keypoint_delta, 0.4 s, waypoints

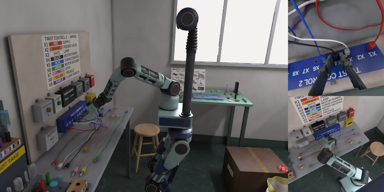R -470 651 1461, -76 65 9, -13 0 -99, 27. Base. Camera 744, 1 30 95, 100 -2 0

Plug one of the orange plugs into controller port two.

R506497499500498502500498502 B500500500
